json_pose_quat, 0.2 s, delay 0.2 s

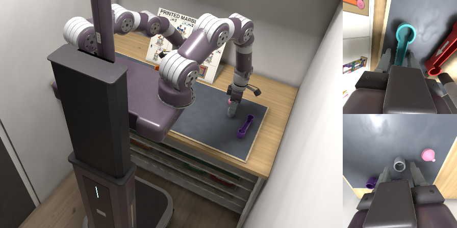R 447 -329 68, -1 0 -100, 98 19 -1, 56. L 551 21 30, 0 0 -100, -99 -14 0, 48. Base. Camera -679 -491 1111, 64 27 -72, 45 -89 6
{"right": {"position": [0.447, -0.329, 0.068], "rotation": [0.003, -0.637, -0.770, 0.002], "gripper": 0.056}, "left": {"position": [0.551, 0.021, 0.030], "rotation": [0.001, -0.756, 0.655, 0.000], "gripper": 0.048}, "base": [0.000, 0.000, 0.000]}

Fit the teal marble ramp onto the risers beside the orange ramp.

{"left": {"rotation": [-0.002, -0.756, 0.655, -0.002], "gripper": 0.014}}
